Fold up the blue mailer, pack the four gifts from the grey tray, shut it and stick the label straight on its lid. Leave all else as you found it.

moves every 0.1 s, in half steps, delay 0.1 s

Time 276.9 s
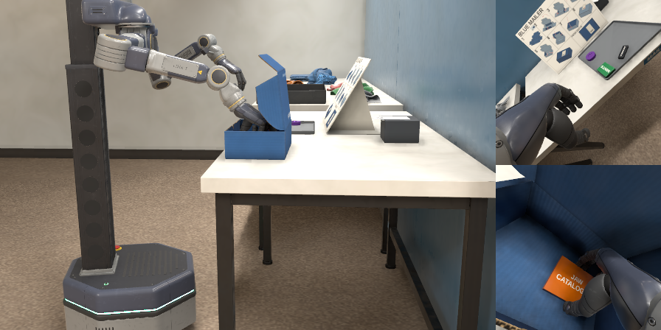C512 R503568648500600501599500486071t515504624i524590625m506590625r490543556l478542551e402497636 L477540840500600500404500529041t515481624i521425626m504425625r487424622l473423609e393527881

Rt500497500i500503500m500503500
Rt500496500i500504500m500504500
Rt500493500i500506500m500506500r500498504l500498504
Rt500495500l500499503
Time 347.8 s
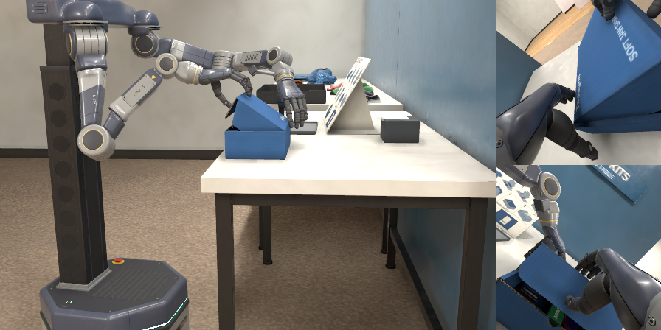C512 R491534665558581505581441507050t516514624i521578626m504578625r488578621l473581609e388560635 L527555686502600495474505597096t515512623i521395624m504394626r488393622l472397603e473511774

hold
Rt499503500 L496500503500500500500
hold
Li502498499
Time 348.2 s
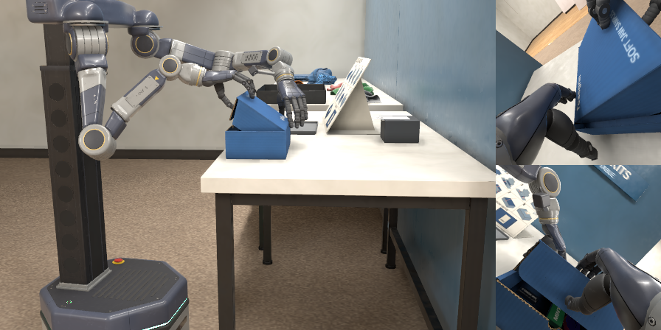C512 R492534665558581505581441507049t515515625i521578626m504578625r488578621l473581609e388560635 L527555686502600495474506596096t515512623i521396625m504394626r488393622l472397603e473511774

Rt499504500 Li502497499
R500500500
Li502497499
Li502497499
Rt499504500
hold
R500506500
R500518500t499505499
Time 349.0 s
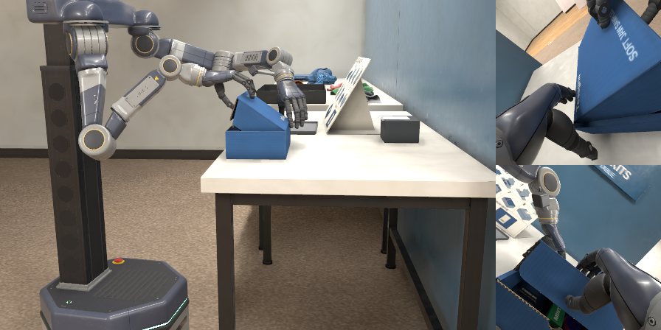C512 R492535665559581505581441507048t515516625i521578626m504578625r488578621l473581609e387560635 L527555686502600495474505596096t515512623i521393624m504394626r488393622l472397603e473511775

R497526501498498499500i501499500
R496528500
R496528500
R496528500 Li501500500
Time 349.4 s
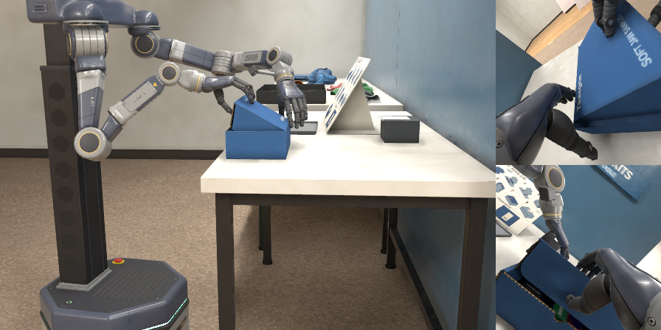C512 R491540665559581505580441508049t515516624i522579626m504578625r488578621l473581609e382563641 L527555686502600495474505596096t515512623i521393624m504394626r488393622l472397603e473511774

R494524499500500509500t500504500i500497500
R492514498500500522500i500496499
R492506498497500532500i499496499
R494504499496500534500
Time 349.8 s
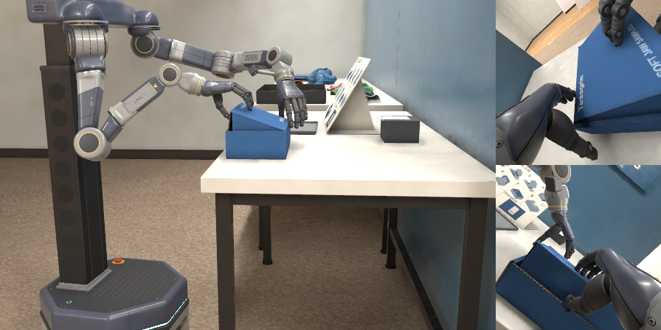C512 R489544665547588504588452509046t515518624i522578625m504578625r488578621l473581609e387561636 L527555686502600495474506596096t515512623i521394624m504394626r488393622l472397603e473511774

R494504499498500535500i499497500m499499500
R494506499498500535500t500498500m499498500
R496508500496500534500t500497500e567454458
R497514501496500534500e561458469
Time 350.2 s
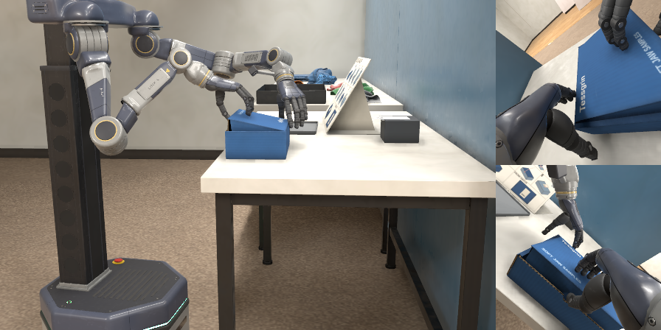C512 R488545665524597502597476509045t515518624i521577625m503579626r488578621l473581609e402552625 L527555686502600495474506596096t515512623i522394624m504394626r488393622l472397603e473511775

R496518503497500532500m500497499e553464480
R498520504497500532500
R499516502499500524500m501498499 Li500499499
R499506502501500512500i500500501m501500500
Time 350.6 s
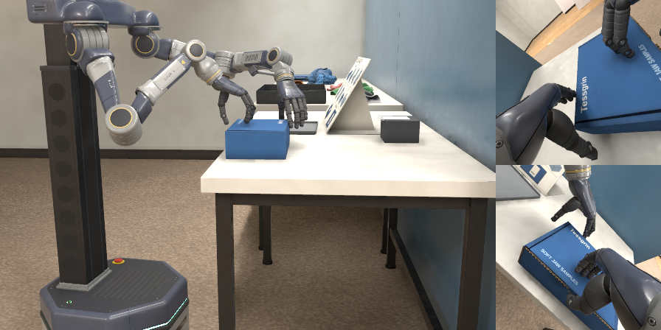C512 R487549665502600500600498510045t515517624i521576625m503576625r488578621l473581609e411545622 L527555686502600495474506596096t515512623i522395624m504394626r488393622l472397603e473511775

R497502501m501501500
Rm500502501
Ri501500500
Li500497498
Ri501501499 Li500496498
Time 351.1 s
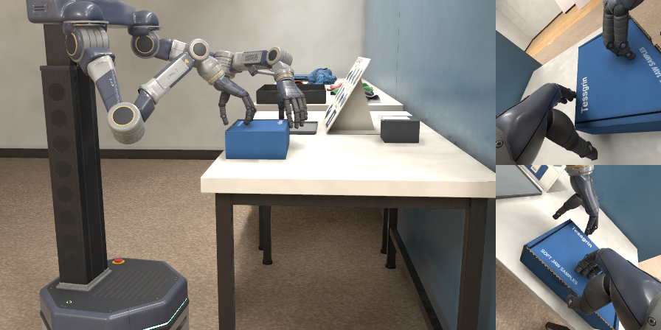C512 R487550665500600500600500510046t515516624i521577625m504578625r488578621l473581609e412545622 L527555686502600495474505596096t515512623i521396625m504394626r488393622l472397603e473511775

hold
hold
Li501495498
Ri499500500
Li501494497
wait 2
Li501495497
R496490498 L500486500
R493456492 L509450505
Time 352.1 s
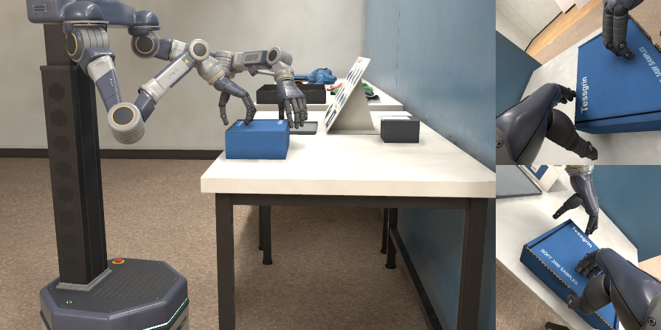C512 R486550665500600500600500510047t515516624i521577625m504578625r488578621l473581609e412545622 L527555686502600495474505597096t515512623i521393624m504394626r488393622l472397603e473510774

R486432479500498500500 L510422516500498500500i500498499
R470448453500496500500 L490432545500488500500i499500500
R456476429500494500500 L469458572502480501500i500501500e484486582
R449488421500492500500 L456478588502478501500e475492595
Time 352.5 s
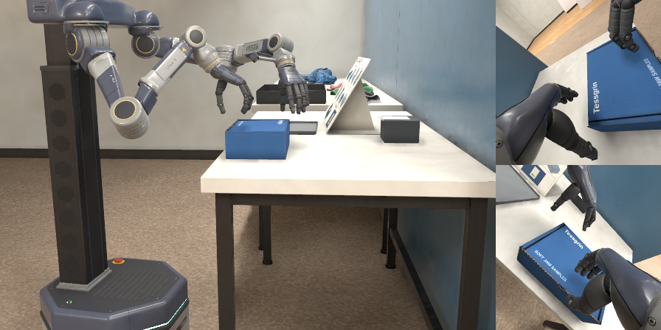C512 R482539657500600500599500512047t515516624i521577625m504578625r488578621l473581609e410542617 L527542693502600495469505595096t515512623i521395624m504394626r488393622l472397603e472505784

R449490421500492500500 L453488590502476501500i500499500
R451494420499494502500 L453494590501476503500
R451494420499494502500e445506480 L453494590503476504500
R451492420500492500500e446502483 L451496590504476502500
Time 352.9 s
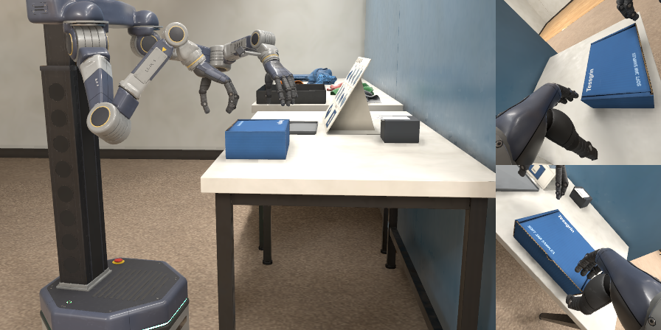C512 R472538640500600500599500517047t515516624i521577625m504578625r488578621l473581609e398544613 L517539712502600496452504588096t515512623i521395624m504394626r488393622l472397603e463506804

R456494429500492500500e455502488 L451494590504476502500
R474496459 L451494590501476503500
L453494590501476503500e432500566
L453494590503476504500e426498563
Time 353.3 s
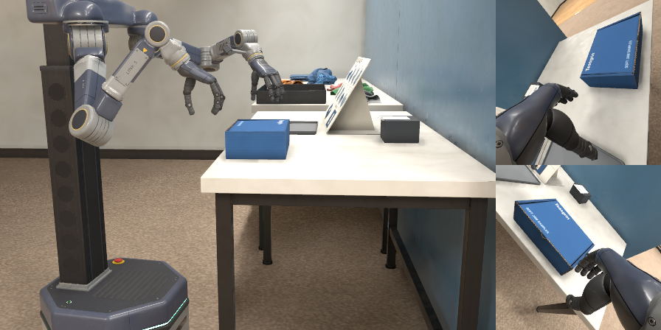C512 R464537628501600500598499521047t515516624i521577625m504578625r488578621l473581609e392544611 L506538732502600498437503577096t515512623i521394624m504394626r488393622l472397603e448507820

L453494590504476502500e424498555
L453492590504476502500e417504551
L457494579504478502500e425502540
L475496543e458500521
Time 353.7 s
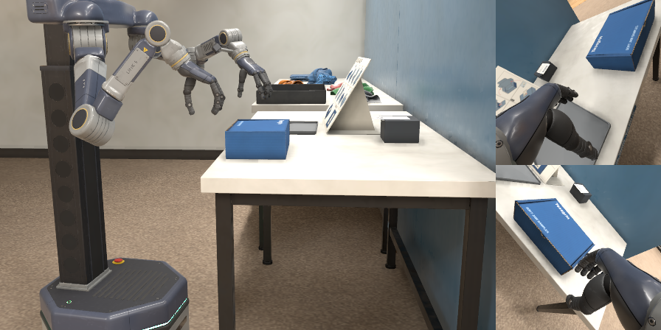C512 R465537628500600500598500521047t515516624i521577625m504578625r488578621l473581609e392544611 L496537751501600500423501564096t515512623i521394624m504394626r488393622l472397603e430507831

hold
hold
hold
L497498501500500500500
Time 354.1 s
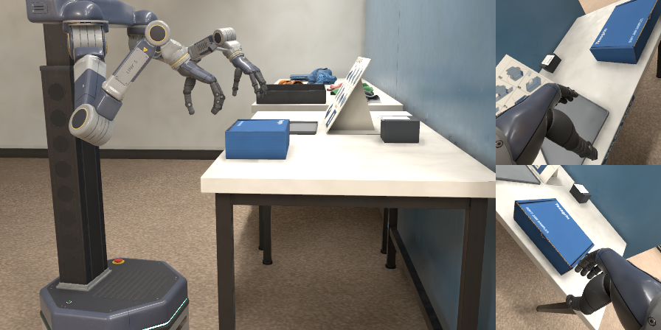C512 R465537628500600500598500521047t515516624i521577625m504578625r488578621l473581609e392544611 L494537755500600500422500562096t515512623i521394624m504394626r488393622l472397603e429507832

hold
hold
hold
hold
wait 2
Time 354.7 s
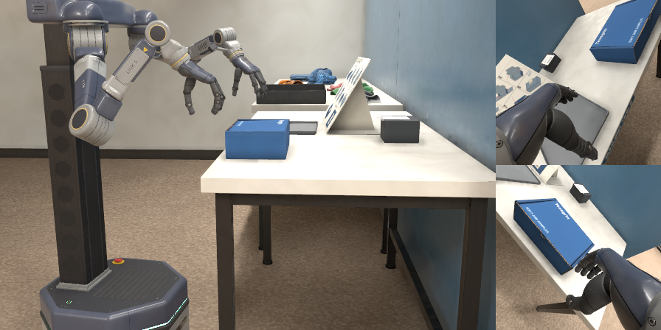C512 R465537628500600500598500521047t515516624i521577625m504578625r488578621l473581609e392544611 L494537755500600500422500562096t515512623i521394624m504394626r488393622l472397603e429507832

R496498500
R496492500 L498494499
R498480499e503480499 L498478499e503480499
R500464500e502464501 L498462499e503462499
R497456501e499456502 L497456501e500456500
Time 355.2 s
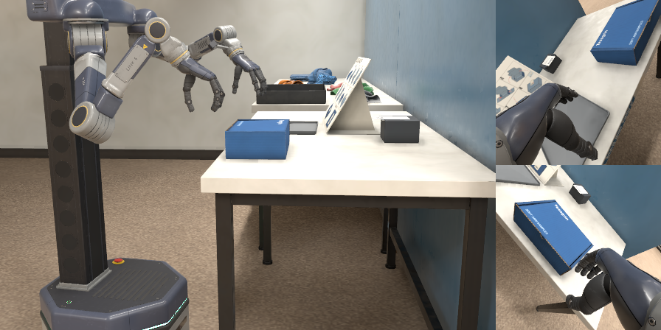C512 R465532628500600500598500521047t515516624i521577625m504578625r488578621l473581609e392540611 L494532755500600500422500562096t515512623i521394624m504394626r488393622l472397603e429503832

R497462501e498460504 L497462501e500460500
R497474501e499474502 L497474501e500472500
hold
R498498499
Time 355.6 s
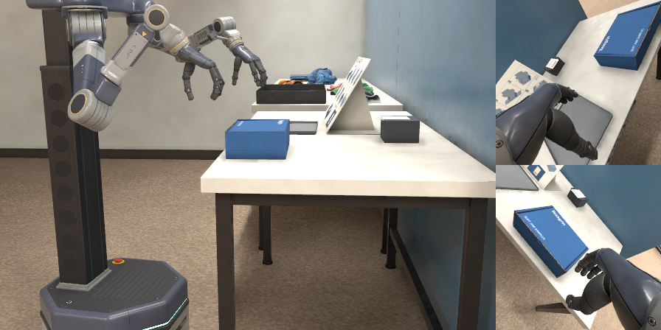C512 R465527628500600500598500521047t515516624i521577625m504578625r488578621l473581609e392534611 L494527755500600500422500562096t515512623i521394624m504394626r488393622l472397603e429497832

hold
hold
hold
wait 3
B502499500
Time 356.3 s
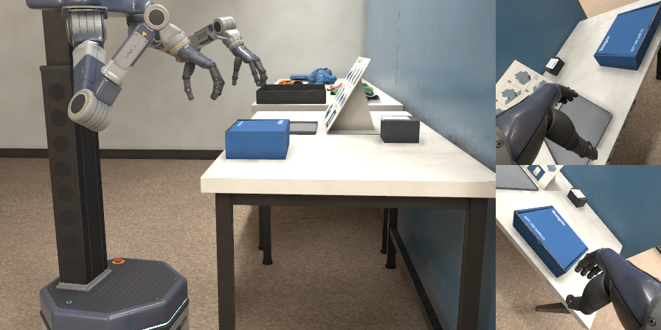C512 R465527628500600500598500521047t515516624i521577625m504578625r488578621l473581609e392534611 L494527755500600500422500562096t515512623i521394624m504394626r488393622l472397603e429497832

B509496503
B520491507
B532486510
B541481513
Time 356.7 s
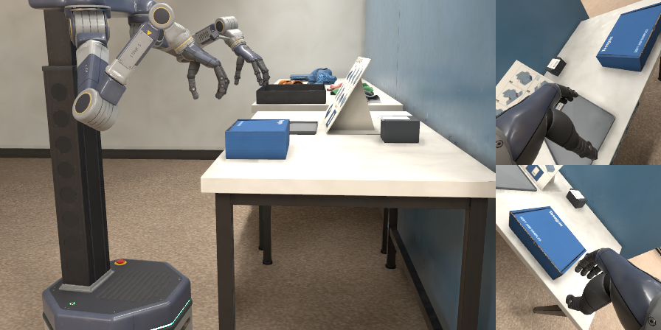C512 R472526625501600500597499523047t515516624i521577625m504578625r488578621l473581609e401534606 L499526752501600500420501561096t515512623i521394624m504394626r488393622l472397603e434497828

L505502494 B548478516
B553477517
B555476518
B553477517
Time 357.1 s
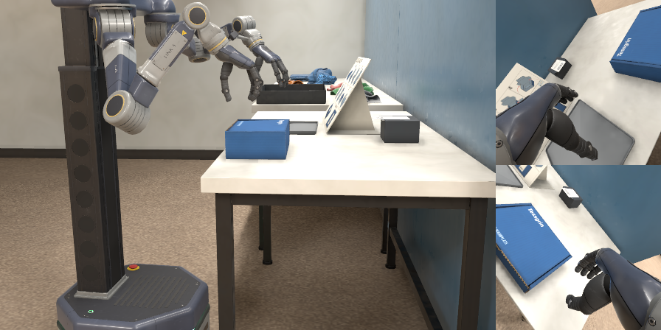C512 R498527615500600500596500528047t515516624i521577625m504578625r488578621l473581609e426534593 L518527743500600500418500557096t515512623i521394624m504394626r488393622l472397603e448497816

B548479516
B541482513
B531485511
B520490507
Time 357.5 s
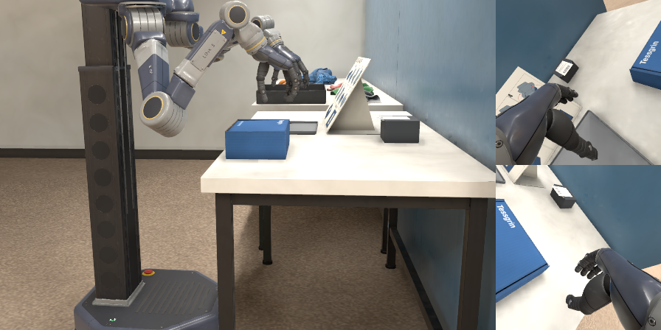C512 R518527608500600500595500532047t515516624i521577625m504578625r488578621l473581609e447534584 L533527737500600500415500553096t515512623i521394624m504394626r488393622l472397603e459497808

B509496503
hold
hold
hold
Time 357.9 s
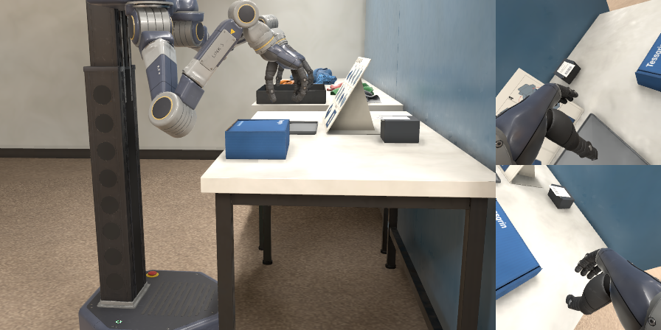C512 R519526608500600500595500532047t515516624i521577625m504578625r488578621l473581609e449535583 L534526738501600500415500553096t515512623i521394624m504394626r488393622l472397603e461497807

hold
hold
hold
hold
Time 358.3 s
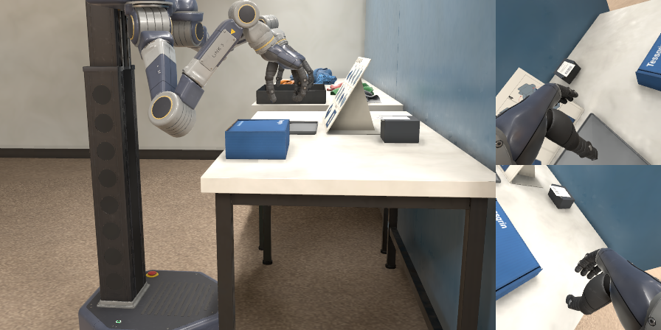C512 R520527608500600500595500532047t515516624i521577625m504578625r488578621l473581609e450534583 L535527737500600500415500553096t515512623i521394624m504394626r488393622l472397603e461497806

hold
hold
hold
hold
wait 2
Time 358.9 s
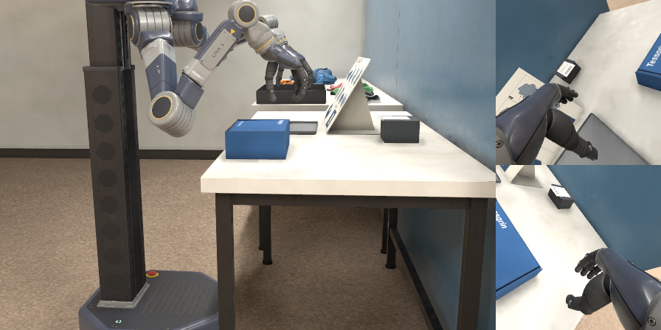C512 R520527608500600500595500532047t515516624i521577625m504578625r488578621l473581609e450534583 L535527737500600500415500553096t515512623i521394624m504394626r488393622l472397603e461497806

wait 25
L501500498t500498501i500502501m500503500r500503500l500501500
L509502491497498492500
L520504483493494483500t500495501i500505501m500503499r500504500l500502501
L525506479492492480500t500496501i500502501m500501500r500503500
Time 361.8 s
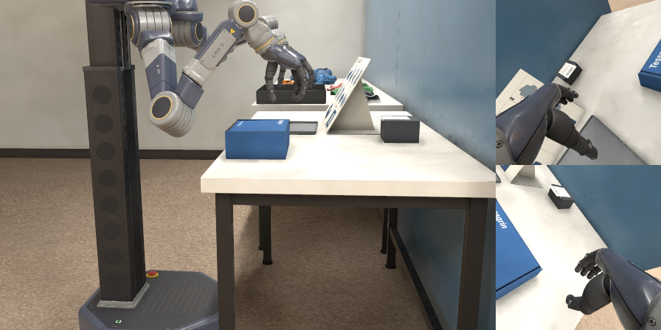C512 R520527608500600500595500532047t515516624i521577625m504578625r488578621l473581609e450534583 L537527735506600498414507551096t515510624i521398625m504397625r488396622l473401605e461499806

L526506480492492480500t500484503i500507502m500505500r500505500l499501501
L526506480493492478500t500496500i500500499
L526508480493492478500t500498500i500499499m500505500r500505500l500502501
L526506480492494480500m500504500r500504500l500502501
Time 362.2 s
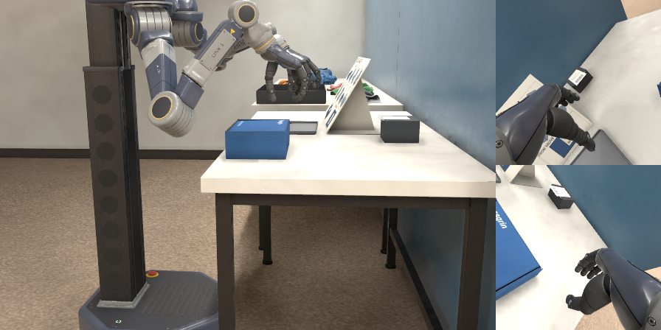C512 R520527608500600500595500532047t515516624i521577625m504578625r488578621l473581609e450534583 L544529731522597494413522545085t515502625i521404627m504402625r488402622l472402606e461507803

L525506479492494480500i500501499m500505500r500505500l500503501
L526506480493492478500i500503498m500505500r500504500l500503501e501540480
L527508478493492478500t500497499i500501498m500505500r500505500l500503501
L526508480492492480500t500498500i500492498m500501500r500501500l500500501
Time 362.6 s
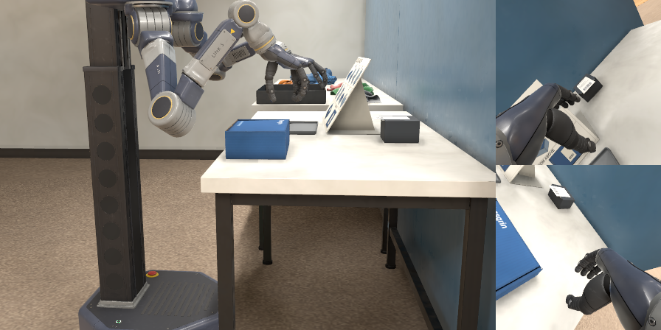C512 R520527608500600500595500532047t515516624i521577625m504578625r488578621l473581609e450534583 L551530726537593490416537539080t515502625i521409627m504407625r488407622l472406607e462516799

L525508479492492480500t500485501i500498501m500505500r500502500l500501501
L526508480493494478500t500499500i500502500m500503500r500503500l500505502
L526508480493494478500t500495499i500509499m500505500r500505500l500504502
L526508480492492480500t500497499m500505500r500505500l500504501
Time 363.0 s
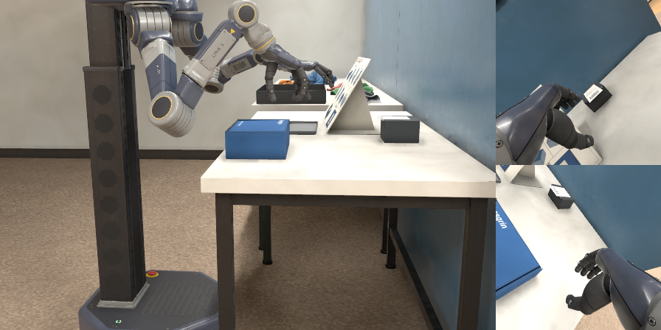C512 R520527608500600500595500532047t515516624i521577625m504578625r488578621l473581609e450534583 L558532722551585488421552532071t515496625i521408627m504411625r488411622l472409609e460528791

L527508478492492480500t500492499i500506499m500505500r500505500l500505500
L527508478493492478500t500497500m500505500r500505500l500503500
L526508480493492478500t500497500i500508500m500505500r500505500l500500499
L526508480492492480500t500496500i500504500m500505500r500505500l499497498
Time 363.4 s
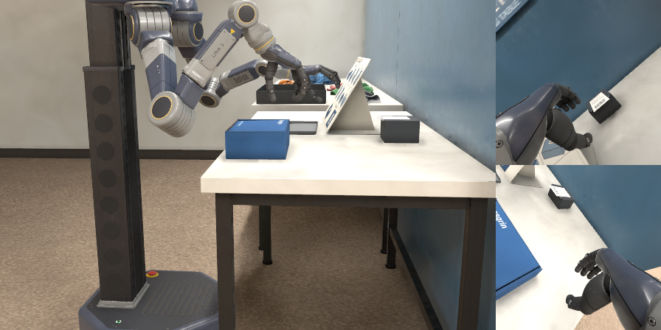C512 R520527608500600500595500532047t515516624i521577625m504578625r488578621l473581609e450534583 L565534717564576487428565524059t515490625i521415626m504418625r488417622l473417611e458540779

L528508481492492480500t500496500i500505500m500505500r500505500l499501498
L526508480493492478500t500496500i500505500m500505500r500505500l499504498
L526508480493492478500t500496500m500505500r500505500l500493498
L527508478493492478500t500496500i501505500m500505500r500505500l500490499
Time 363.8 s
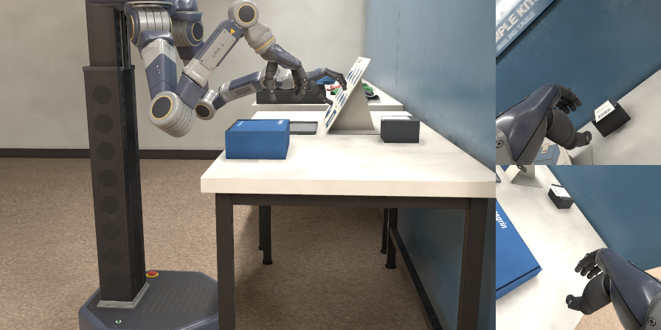C512 R520527608500600500595500532047t515516624i521577625m504578625r488578621l473581609e450534583 L572535713575565487437576517048t515485625i520421625m504424625r488423622l472419610e455550763

L526508480493492478500t500496500i501505500m500505500r500505500
L525508482494494481500t500496500i500505500m500504500r500505500
L522506484493494483500t500496500i500505500m500503500
L520506488494494486500t500496500i500505500m500504500r500505500
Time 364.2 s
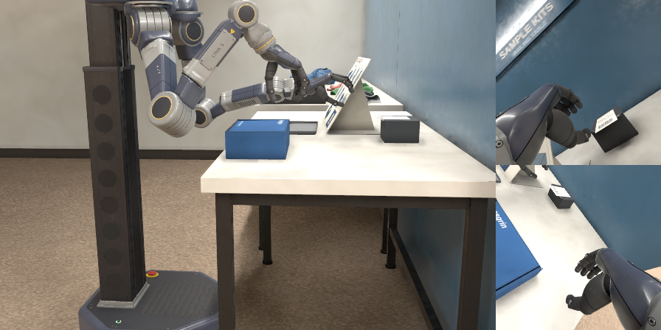C512 R520527608500600500595500532047t515516624i521577625m504578625r488578621l473581609e450534583 L578536708584553488448585510038t515480625i521427625m504429625r488429622l473410609e453554747

L514508490496494487500t500496500i500505500
L514506491498496487500t500496500i500504500
L512504490497496489500t500496500
L510498494496498491500t500495499i500503499m500502499
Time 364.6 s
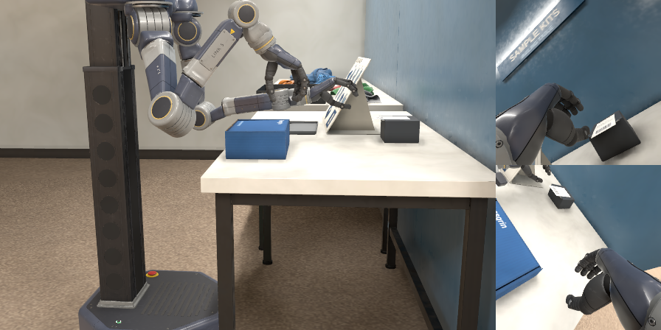C512 R520527608500600500595500532047t515516624i521577625m504578625r488578621l473581609e450534583 L582539706588546490455589506029t515476625i521432626m504432625r488432622l473410609e454555741

Lt500499500i500501500m500501500l500501500
Lt499499500l500516501
Lm500499500l500517501
Ll499513500
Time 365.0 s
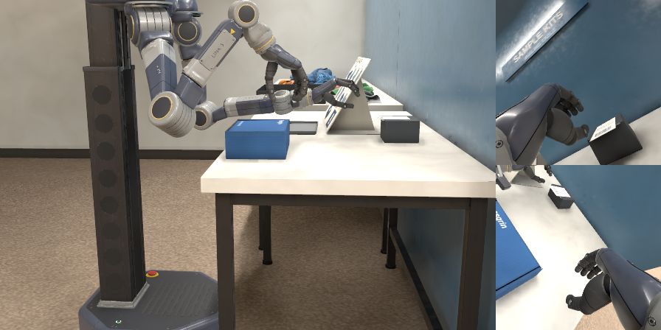C512 R520527608500600500595500532047t515516624i521577625m504578625r488578621l473581609e450534583 L583538705589544489457590505026t515474624i521433625m504433625r488432622l473424611e455554742

Ll499504499
Ll500503499
R501500503 L500496504
hold
hold
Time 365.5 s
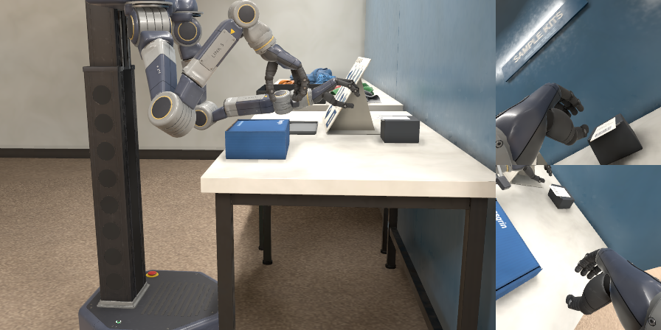C512 R520527608500600500595500532047t515516624i521577625m504578625r488578621l473581609e450534583 L583538705589544489457590505026t515474624i521433625m504432625r488432622l472430609e455554742

R497498501
hold
L504510500
L522540496
L539564495
